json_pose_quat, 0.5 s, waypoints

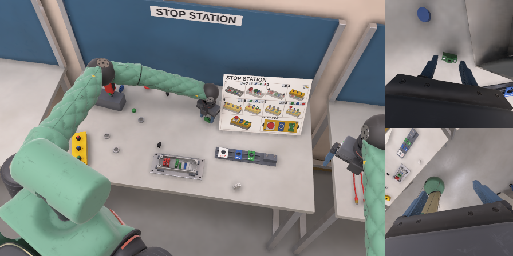R 604 -533 650, 0 0 -100, 0 -100 0, 110. L 889 101 37, 0 0 -100, 1 -100 0, 52. Base. Camera 1 -429 1525, 45 31 -84, 59 -80 2
{"right": {"position": [0.604, -0.533, 0.650], "rotation": [0.001, -1.000, 0.000, 0.001], "gripper": 0.110}, "left": {"position": [0.889, 0.101, 0.037], "rotation": [0.002, -1.000, -0.006, 0.000], "gripper": 0.052}, "base": [0.000, 0.000, 0.000]}

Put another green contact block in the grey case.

{"right": {"position": [0.605, -0.533, 0.650], "rotation": [0.000, -1.000, 0.000, 0.000]}, "left": {"position": [0.890, 0.101, 0.028], "rotation": [0.002, -1.000, -0.010, -0.001], "gripper": 0.021}}
